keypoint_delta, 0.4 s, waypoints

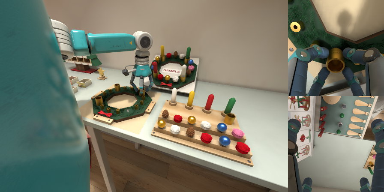R 512 -92 -59, 0 100 0, -55 0 83, 126, tips 0 -73 123, 72 0 123, 0 72 123, -72 0 123. L -11 275 521, -1 100 0, -100 -1 3, 34, tips 0 23 123, 24 0 123, 0 -24 123, -24 0 123. Base. Head 57 31. Camera 314, 0 51 86, 100 0 0

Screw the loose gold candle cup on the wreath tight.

R500500500t500500500i500500500m500500500 L500500500506501499497500500t500497500i498500500m500503500r502500500 B500500500 E500500
